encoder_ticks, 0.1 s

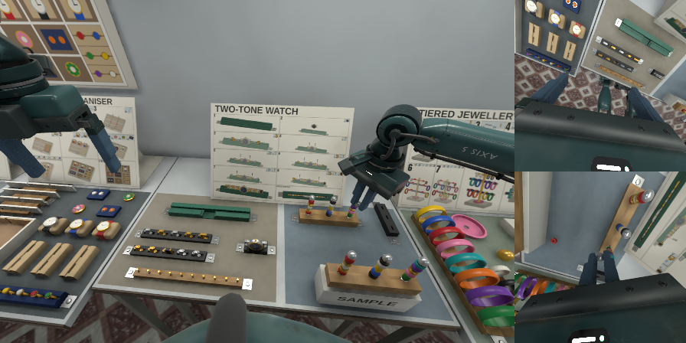R joints 86 66 -86 113 -91 90 -67, 413 -299 117, 1 0 -100, 92 40 1, 13. L joints 114 57 -88 108 -71 106 -126, 403 259 289, 1 0 -100, 0 -100 0, 110. Torso joints 315. Base. Camera 114 -10 493, 76 -9 -64, -11 -99 0
3029,2804,1066,3339,1008,3076,1289,13,3344,2699,1046,3279,1243,3259,615,110,315,0,0,2048

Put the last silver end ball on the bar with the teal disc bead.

3029,2792,1072,3301,1010,3081,1121,0,3344,2699,1046,3279,1243,3259,614,110,315,0,0,2048
